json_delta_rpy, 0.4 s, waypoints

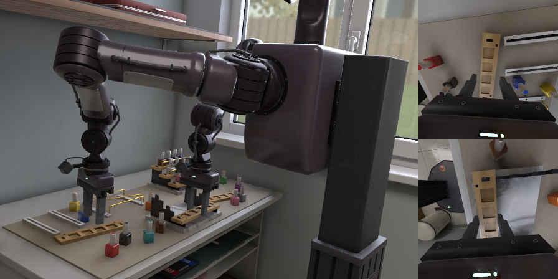R 353 7 47, -1 0 -100, 99 14 -1, 41. L 463 293 57, 0 0 -100, 100 -7 0, 52. Base. Camera -401 857 470, 64 -75 -18, -74 -66 9

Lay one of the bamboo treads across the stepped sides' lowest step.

{"right": {"position": {"x": 0.0, "y": 0.0, "z": -1.6}, "rotation": {"roll": -0.1, "pitch": 0.2, "yaw": 0.0}, "grip": 0.51}, "left": {"position": {"x": 0.2, "y": -0.1, "z": 0.0}}, "base": {"forward": -0.1, "left": 0.0, "turn_left": 0.0}}
